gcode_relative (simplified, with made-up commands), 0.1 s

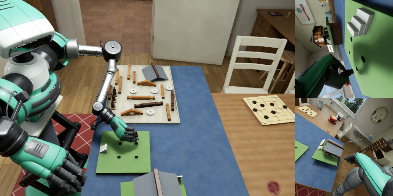R 378 -462 400, 0 0 -100, 100 0 0, 96, tips 15 -12 123, 21 106 124, 4 106 125, -13 107 122, -28 104 102. L 493 -33 68, 79 30 -53, -37 93 -3, 5, tips 16 -33 124, 16 -61 125, 6 -45 63, -10 -42 56, -22 -41 51. Base. Camera 621 -741 915, -8 76 -64, 99 13 3

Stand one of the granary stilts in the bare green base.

T2 G91 G1 X0.6 Y-1.1 Z-4.1 A0.5 B-0.5 C0.4 S0.0
